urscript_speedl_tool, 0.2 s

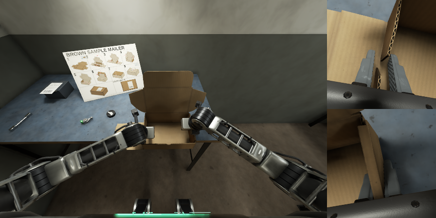R 136 497 308, -1 93 38, 100 0 1, 9. L -95 491 282, -1 84 54, 100 0 2, 22. Base. Head 0 49. Camera 520, 0 75 66, 100 0 0

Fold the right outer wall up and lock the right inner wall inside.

speedl(in_tool([-0.001, 0.000, 0.007, 0.00, 0.00, 0.00]), a=5) # right
rq_move(236) # right
speedl(in_tool([0.000, 0.000, 0.000, 0.00, 0.00, 0.00]), a=5) # left
rq_move(203) # left
set_base([0.000, 0.000, 0.00])
set_head([0.00, 0.00])
